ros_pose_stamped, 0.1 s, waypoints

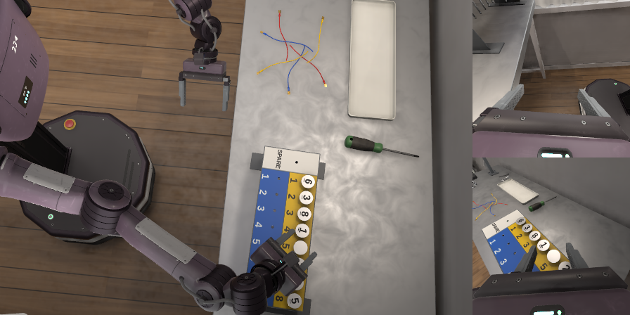R 782 -301 167, 52 58 -63, 75 -67 0, 59. L 510 87 6, 2 -76 -65, -99 8 -13, 110. Camera 655 -448 1277, -3 29 -96, 100 10 0
right_pose: {position: {x: 0.7820, y: -0.3013, z: 0.1667}, orientation: {x: -0.824, y: -0.370, z: -0.393, w: 0.174}}
right_gripper: {position: 0.0587}
left_pose: {position: {x: 0.5098, y: 0.0871, z: 0.0061}, orientation: {x: 0.597, y: -0.684, z: 0.324, w: 0.266}}
left_gripper: {position: 0.1100}

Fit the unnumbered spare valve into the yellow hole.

right_pose: {position: {x: 0.7645, y: -0.2985, z: 0.1865}, orientation: {x: -0.823, y: -0.372, z: -0.392, w: 0.174}}
right_gripper: {position: 0.0796}
left_pose: {position: {x: 0.5103, y: 0.0875, z: 0.0059}, orientation: {x: 0.597, y: -0.684, z: 0.324, w: 0.266}}
